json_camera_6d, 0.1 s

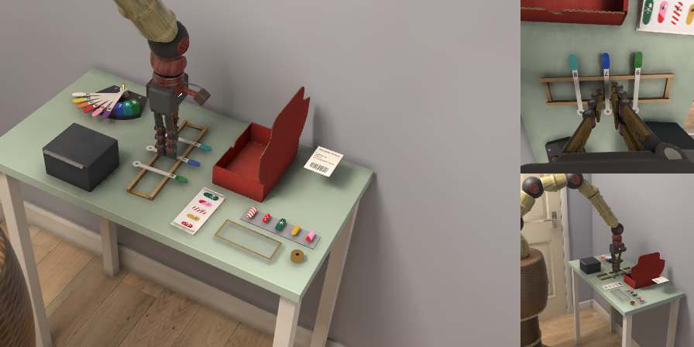R -205 -62 1571, -8 75 66, -37 59 -72, 16. Camera 1043, 8 -75 -66
{"arm": {"position": [-0.205, -0.062, 1.571], "rotation": [0.927, 0.297, -0.228, -0.367, 0.594, -0.716], "gripper": 0.016}}

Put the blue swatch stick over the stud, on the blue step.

{"arm": {"position": [-0.206, -0.056, 1.578], "rotation": [0.927, 0.297, -0.229, -0.367, 0.595, -0.715], "gripper": 0.016}}
